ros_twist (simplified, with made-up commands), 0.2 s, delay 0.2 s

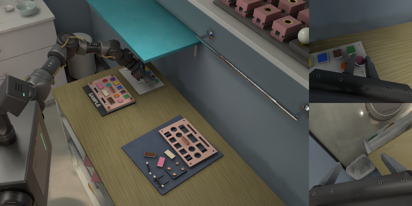R 417 -451 257, 0 0 -100, 0 100 0, 110. L 612 648 48, 65 -8 -75, -12 -99 1, 25. Base. Camera 421 -803 1289, 10 71 -69, 99 -14 0

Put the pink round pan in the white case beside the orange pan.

right_twist: {linear: {x: 0.000, y: 0.000, z: 0.000}, angular: {x: 0.00, y: 0.00, z: 0.00}}
right_gripper: {position: 0.110}
left_twist: {linear: {x: 0.000, y: 0.000, z: -0.035}, angular: {x: 0.00, y: 0.00, z: 0.00}}
left_gripper: {position: 0.020}
cmd_vel: {linear: {x: 0.000, y: 0.000}, angular: {z: 0.00}}
